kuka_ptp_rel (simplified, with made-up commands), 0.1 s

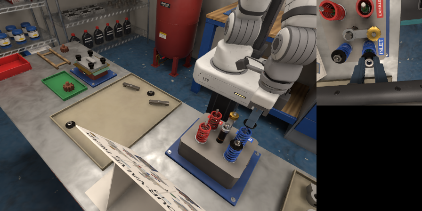R joints -32 13 131 1 35 122, 377 201 191, 0 1 -100, -100 1 0, 16. Torso joints 544. Base. Camera 841 207 570, -59 -44 -68, -64 77 6

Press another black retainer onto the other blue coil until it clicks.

PTP_REL {A1 -0.03, A2 0.46, A3 0.16, A4 0.00, A5 -0.62, A6 0.02}
GRIP(0.0)
